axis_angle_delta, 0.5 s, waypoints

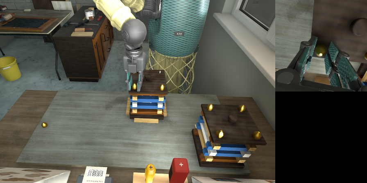R 697 -224 1048, 0 0 -100, 6 100 0, 30. Base. Camera 1260 -151 1514, -74 -8 -67, -11 99 0

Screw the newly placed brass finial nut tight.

position: 0.1 0.1 0.0; rotation: 0.00 0.00 1.00 15.0; gripper: 0.0
base: 0.0 0.0 0.0
